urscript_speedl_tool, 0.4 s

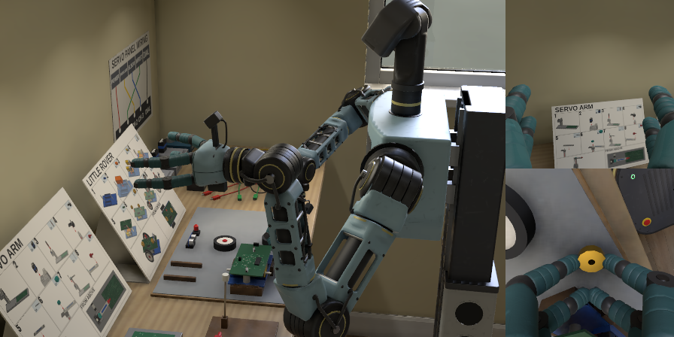R 79 950 1795, -17 96 -21, 77 -1 -64, 19, tips 18 -16 130, 19 19 131, -19 5 126, -19 -6 126. L -161 495 1276, -93 7 37, 37 -3 93, 112, tips 19 66 131, 19 -66 131, -19 -66 131, -19 66 131. Base. Camera 980, 0 37 93, 100 0 0

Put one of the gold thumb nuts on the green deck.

speedl(in_tool([-0.007, 0.000, -0.029, 0.00, 0.00, 0.00]), a=5) # right
rq_move(242) # right
set_thumb([0.000, -0.023, 0.011]) # right
set_index([0.000, 0.036, 0.018]) # right
set_middle([0.000, 0.034, 0.018]) # right
set_ring([0.000, -0.035, 0.017]) # right
speedl(in_tool([0.000, 0.000, 0.000, 0.00, 0.00, 0.00]), a=5) # left
rq_move(0) # left
set_thumb([0.000, 0.000, 0.000]) # left
set_index([0.000, 0.000, 0.000]) # left
set_middle([0.000, 0.000, 0.000]) # left
set_ring([0.000, 0.000, 0.000]) # left
set_base([0.000, 0.000, 0.000])
